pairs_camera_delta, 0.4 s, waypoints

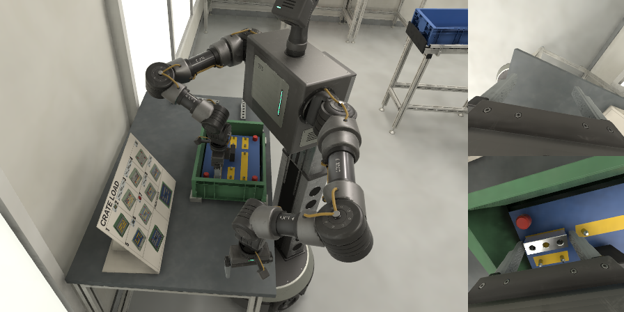R -65 56 1410, -5 72 69, 5 -69 73, 88. L 40 356 1061, -5 73 68, -99 7 -15, 110. Base. Camera 1096, 5 -73 -68

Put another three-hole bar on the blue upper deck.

R: position x=+0 y=-4 z=-3 grip=-1 | L: position x=+0 y=+0 z=+0
